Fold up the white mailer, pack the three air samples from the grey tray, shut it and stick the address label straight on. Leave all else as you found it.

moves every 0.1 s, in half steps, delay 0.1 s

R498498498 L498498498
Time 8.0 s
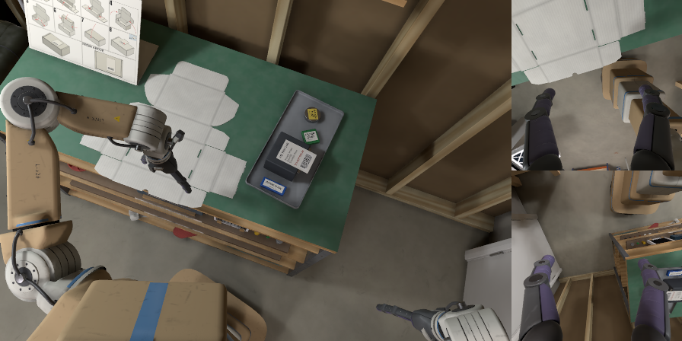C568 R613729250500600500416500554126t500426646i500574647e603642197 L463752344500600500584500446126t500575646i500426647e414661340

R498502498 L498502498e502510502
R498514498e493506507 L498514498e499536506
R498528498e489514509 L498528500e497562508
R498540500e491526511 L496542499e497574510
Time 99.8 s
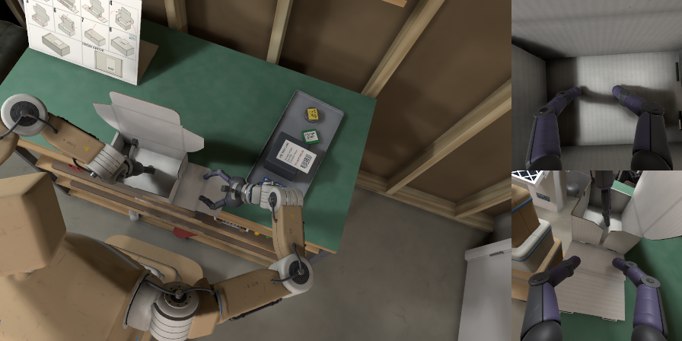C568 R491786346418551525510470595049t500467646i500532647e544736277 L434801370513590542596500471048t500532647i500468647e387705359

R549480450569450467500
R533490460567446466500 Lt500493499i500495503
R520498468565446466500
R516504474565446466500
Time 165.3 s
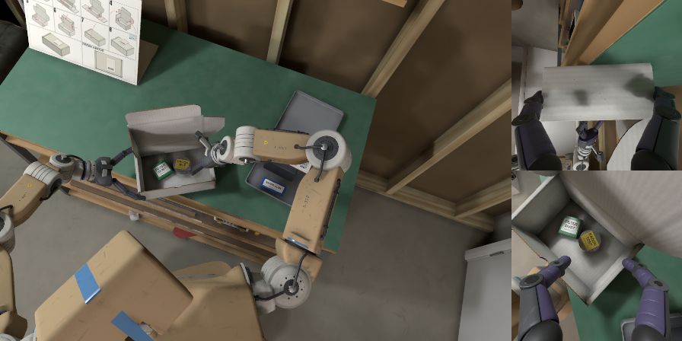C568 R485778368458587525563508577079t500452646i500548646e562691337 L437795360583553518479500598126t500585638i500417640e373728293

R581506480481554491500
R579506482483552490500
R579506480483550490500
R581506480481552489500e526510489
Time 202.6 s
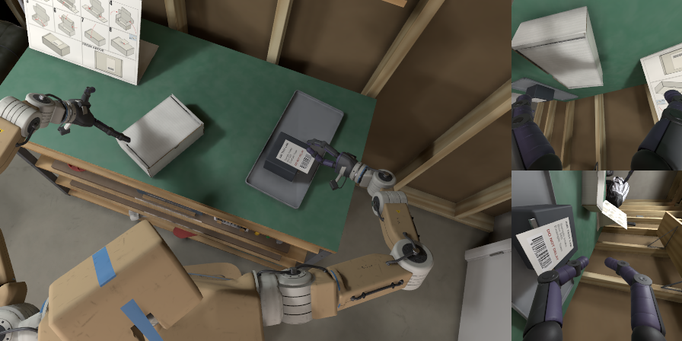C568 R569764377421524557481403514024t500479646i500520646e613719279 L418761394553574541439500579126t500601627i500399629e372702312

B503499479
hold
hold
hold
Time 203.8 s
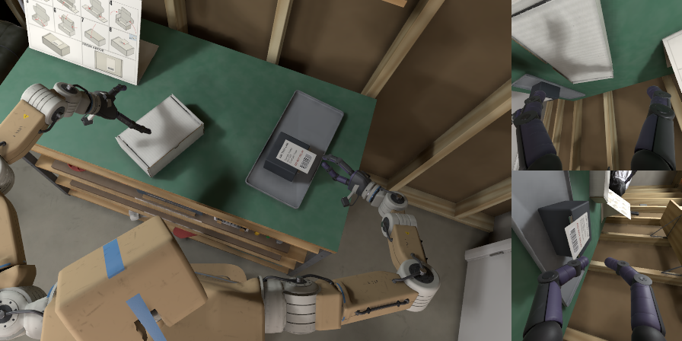C568 R582770367427524564482403516024t500479646i500520646e615722271 L434762400557574536447500585126t500582642i500416641e377702320

Lt500493502i500512503
L500496498t500495501i500511501
Lt500496500i500512500
Lt500495500i500511500
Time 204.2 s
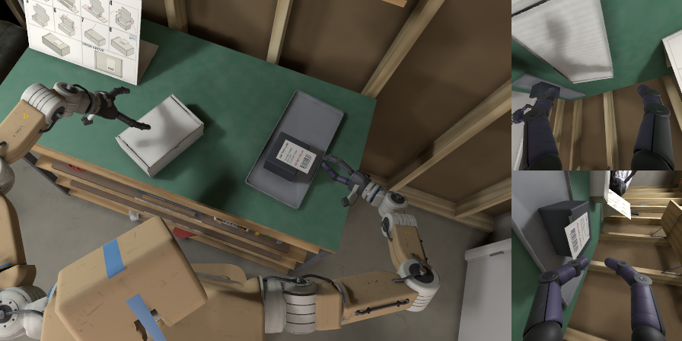C568 R582770367427524564482403516024t500479646i500520646e615722271 L434762400557574536447500585124t500571646i500431647e377702321

Lt500490500i500511500
Lt500490500i500512500
Lt500491500i500512500
Lt500493500i500512500
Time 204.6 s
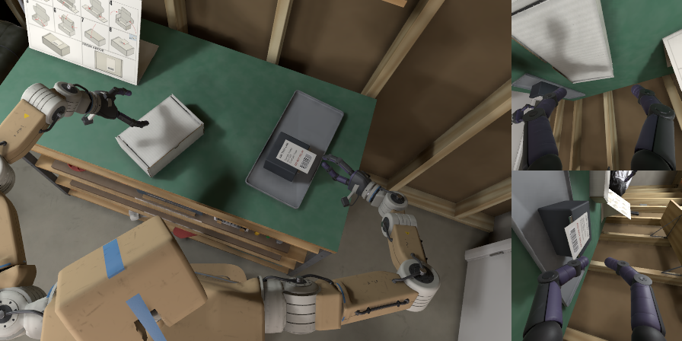C568 R582770367427524564482403516024t500479646i500520646e615722271 L434761400557574536447500585101t500562646i500445647e377702321

Lt500493500i500511500
Lt500492500i500505500
Lt500491500i500505500
Lt500491500
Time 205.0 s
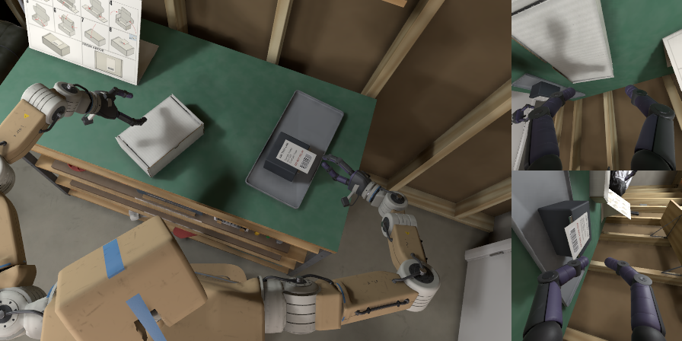C568 R582770367427524564482403516024t500479646i500520646e615722271 L434761400557574536447500585075t500551646i500459647e377702321

Lt500491500
Lt500501500i500506500
Lt500492499i500518497
R498512498505500505500 Lt500489500i500511500
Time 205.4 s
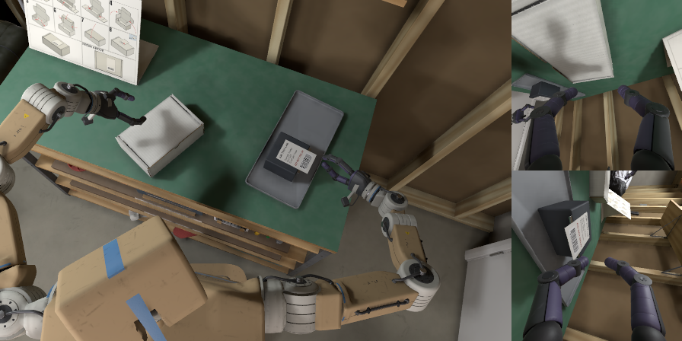C568 R582770367427524564482403516024t500479646i500520646e615722271 L434761400557574536447500585063t500541646i500462647e377702321

R496540498514500516500 Lt500488500i500511501
R494562497519500523500 Lt500488500i500510501
R492566497521500523500 Lt500488500i500512500
R482554500518500518500 Lt500487500i500512500
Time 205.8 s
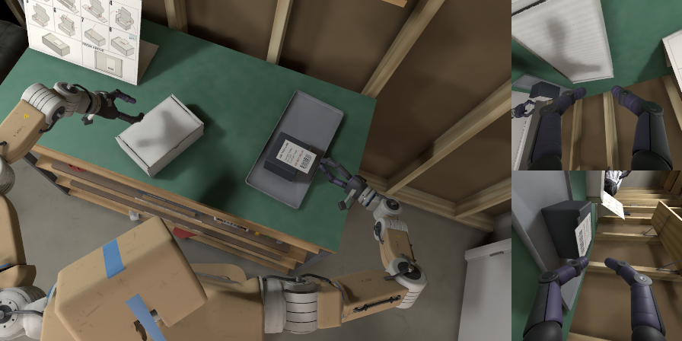C568 R582777367425511565492401508024t500479646i500520646e611734274 L434761400557574536447500585034t500529646i500478647e377702321

R471530508 Lt500487500i500505500
R464510511 Lt500494500i500505500
R468500512 Lt500494500
R477496509 Lt500495498i500509497
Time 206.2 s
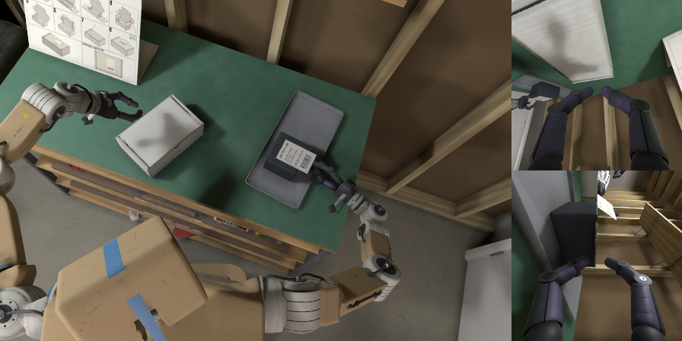C568 R577785369425500566500400500024t500479646i500520646e604747277 L434761400557574536447500585009t500514646i500488647e377702321

Lt500499499i500502499
Lt500499500i500499500
Lt500500501
hold
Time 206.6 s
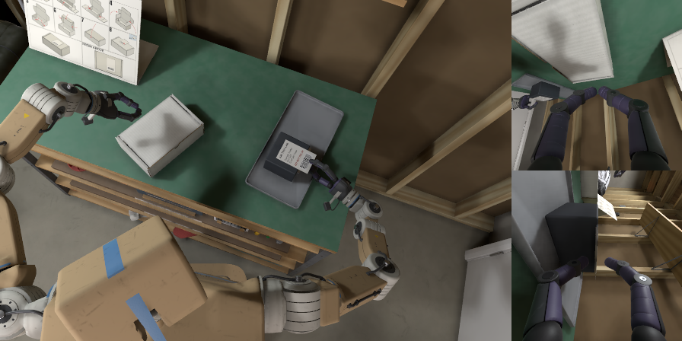C568 R574786371425500566500400500024t500479646i500520646e604747278 L434761400557574536447500585002t500511645i500492646e377702321

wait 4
Rt500505500i500495500
hold
Rt500505500i500495500
Rt500505500i500495500
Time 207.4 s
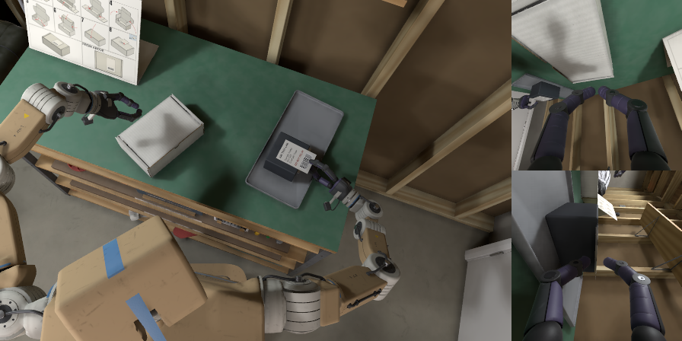C568 R574785371425500566500400500017t500483646i500517647e604747278 L434761400557574536447500585003t500510646i500490646e377702321

Rt500505500i500495500
Rt500505500i500495500
Rt500505500i500495500
Rt500505500i500495500
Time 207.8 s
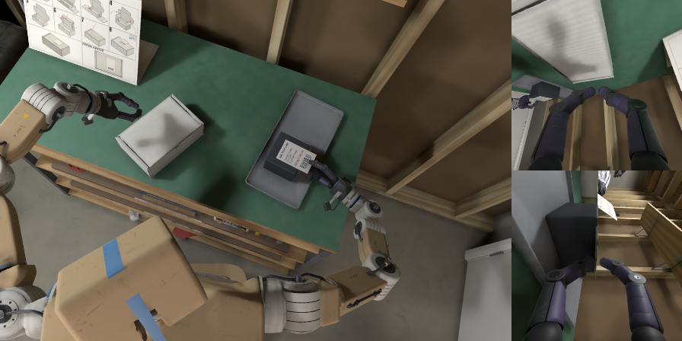C568 R574785371425500566500400500007t500488646i500512647e604747278 L434761400557574536447500585003t500510646i500490646e377702321

Rt500505500i500495500
Rt500503499i500496499
Rt500511494i500483491
Rt500520488i500470481 L499498496
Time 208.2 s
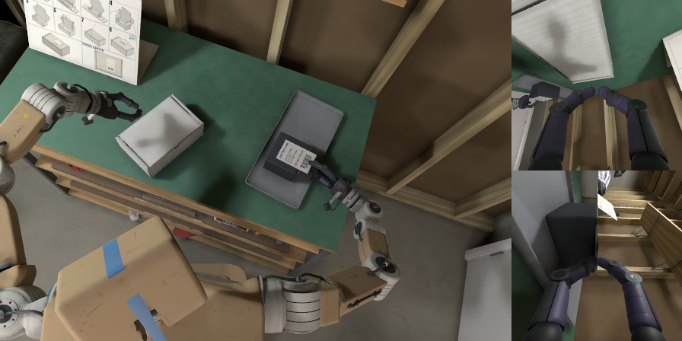C568 R574785371425500566500400500000t500493647i500508647e604747278 L434761400557574536447500585003t500510646i500490646e377702321

Rt500524484i500465475 L501498494
Rt500523485
R499496496
Rt500523486 L499496496
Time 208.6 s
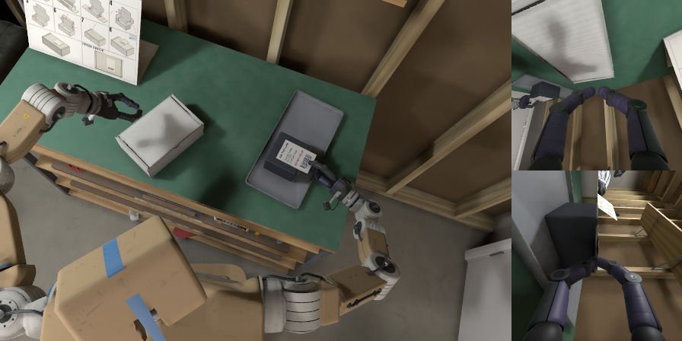C568 R574785371425500566500400500000t500496645i500506646e604747278 L435762400557574536447500585003t500510646i500490646e377702321

hold
L499496496
R499490496
R499480496 L499498496
R501470494 L499498494
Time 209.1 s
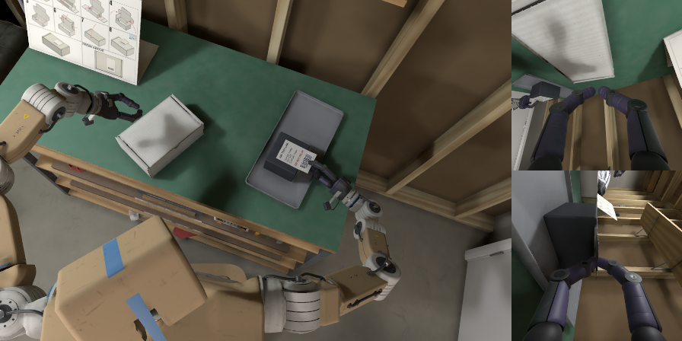C568 R574785371425500566500400500000t500496645i500506646e604747278 L435761400557574536447500585003t500510646i500490646e377702320

R505464493
R507458493 L501496496
R505456495 L501498496
R505456495
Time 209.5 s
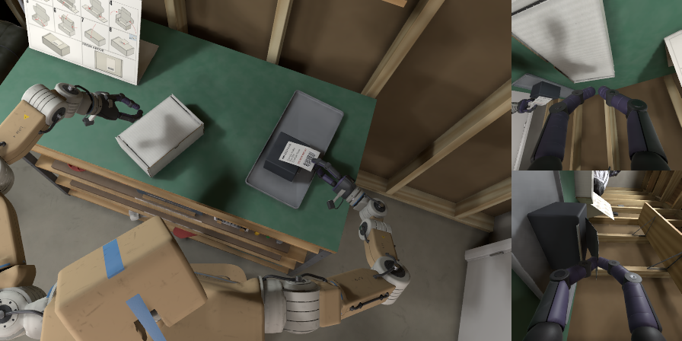C568 R575777370425500566500400500000t500496645i500506646e608742275 L435761399557574536447500585003t500510646i500490646e376702320

R507456493
R505464495
R501482496
R499492496
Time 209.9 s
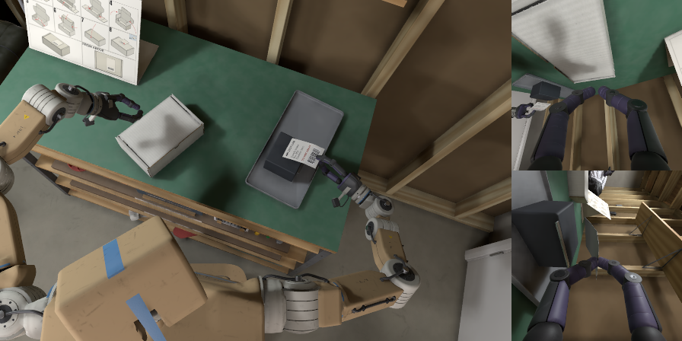C568 R577770369425500566500400500000t500496645i500506646e611736273 L435761399557574536447500585003t500510646i500490646e376702320

hold
hold
R466496502500502500500
R429494507498506498500
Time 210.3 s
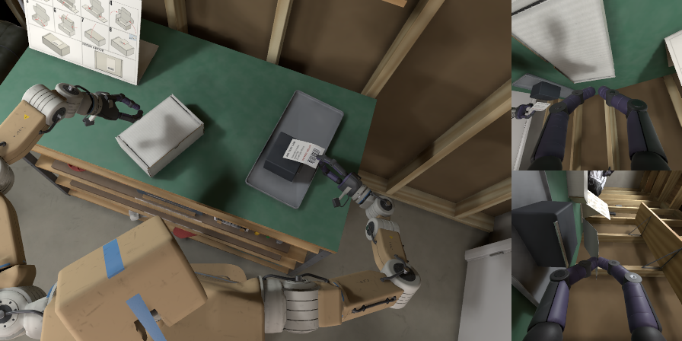C568 R576770369425500566500400500000t500496645i500506646e611736273 L435761399557574536447500585003t500510646i500490646e376702320

R404492512499508496500
R396490513499508496500
R392492512497508496500
R392492512497508496500e489514525
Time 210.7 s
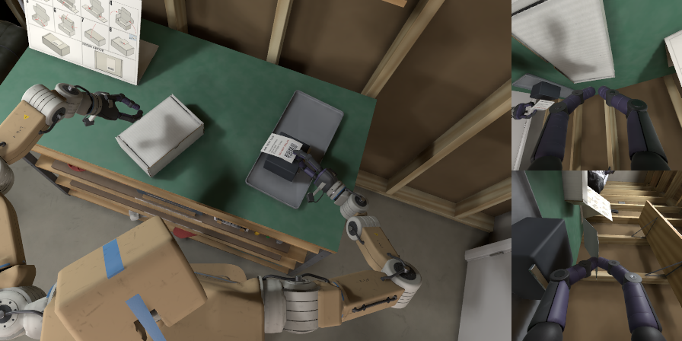C568 R558769372428502570498400501000t500496645i500506646e611735273 L435761399557574536447500585003t500510646i500490646e376702320

R390490512497508494500
R387490514497508494500
R387492514497508496500
R390490512497508496500
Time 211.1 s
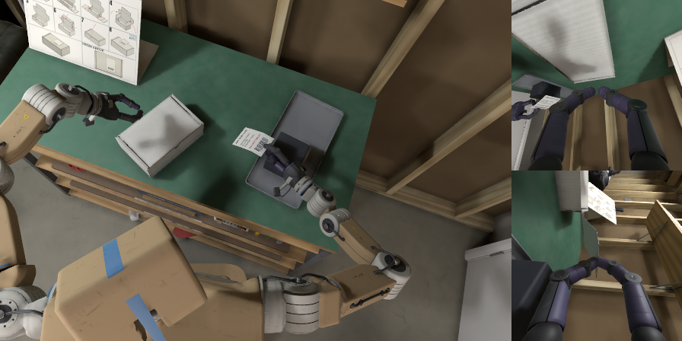C568 R535768376433506574495400504000t500496645i500506646e608740278 L435761399557574536447500585003t500510646i500490646e376702320

R388490512497508496500
R390492512497508496500
R387490514497508496500
R387492514497508496500e418546556 L499498496
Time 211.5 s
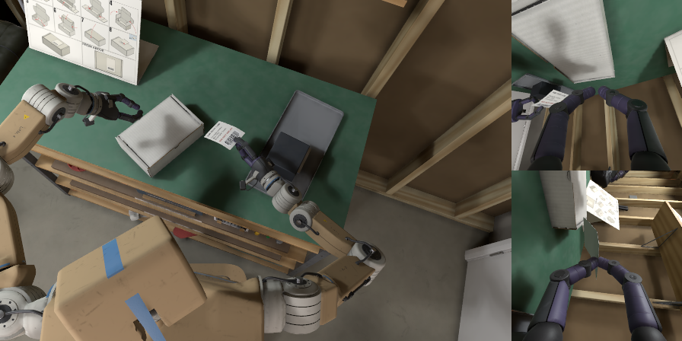C568 R509767380438510578492401507000t500496645i500506646e597751287 L435761399557574536447500585003t500510646i500490646e376702320

R392492512497508496500
R392492512497508496500
R394492512497508496500
R393494514499510496500
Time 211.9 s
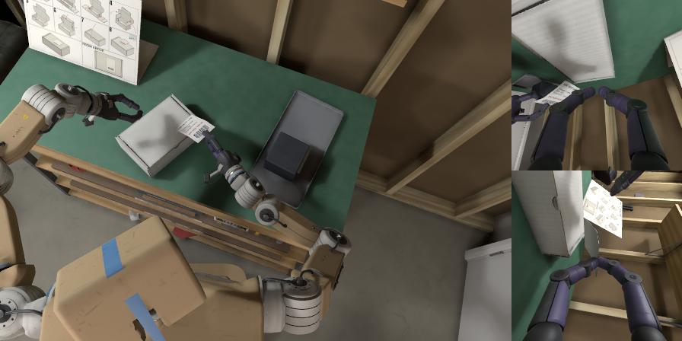C568 R485766383443514581490401510000t500496645i500506646e578761297 L435762399557574536447500585003t500510646i500490646e376702320

R399498519499508496500e388514538
R406506524499506496500e397502535
R427516533498504498500e414494527
R445522535
